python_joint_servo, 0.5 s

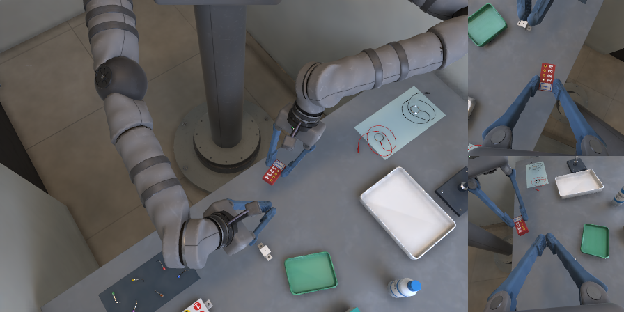R joints 72 -6 -64 27 -111 110 -132, 584 118 910, -42 62 -67, 83 56 0, 1. L joints 79 55 -97 129 -142 75 -159, 461 154 880, 31 -24 -92, -61 -79 0, 28. Camera 804 51 1714, -40 -1 -92, -1 100 -1
right.servo_j([1.256, -0.104, -1.109, 0.466, -1.932, 1.926, -2.302])
right.gripper.move(0.001)
left.servo_j([1.373, 0.959, -1.689, 2.243, -2.473, 1.311, -2.769])
left.gripper.move(0.028)

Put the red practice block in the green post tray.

right.servo_j([1.293, -0.143, -1.240, 0.452, -1.936, 2.130, -2.552])
right.gripper.move(0.002)
left.servo_j([1.374, 0.958, -1.689, 2.243, -2.473, 1.312, -2.768])
left.gripper.move(0.001)
